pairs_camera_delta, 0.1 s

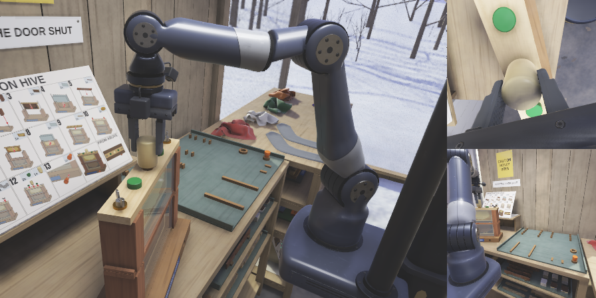R -158 -5 643, -9 89 44, 99 14 -7, 41. Base. Camera 639, 9 -90 -43

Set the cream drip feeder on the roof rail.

position x=-1 y=+6 z=+2 rotation rx=+0.0 ry=+0.0 rz=+0.0 grip=-39
